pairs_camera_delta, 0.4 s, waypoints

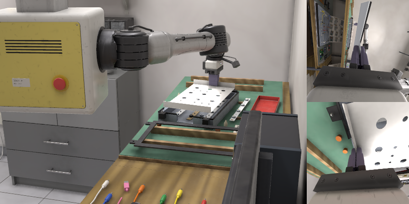R 262 -85 1842, 2 95 31, -42 29 -86, 0. L -503 -86 1865, 99 -8 12, -4 -95 -31, 2. Base. Camera 586, -2 -95 -31

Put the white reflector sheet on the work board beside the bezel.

R: position x=-31 y=+32 z=-148 rotation rx=-0.1 ry=+0.0 rz=+0.0 grip=-1 | L: position x=+0 y=-1 z=+0 rotation rx=-0.5 ry=+0.3 rz=-1.0 grip=-2 | base forward=+0 left=+0 turn_left=+0.0
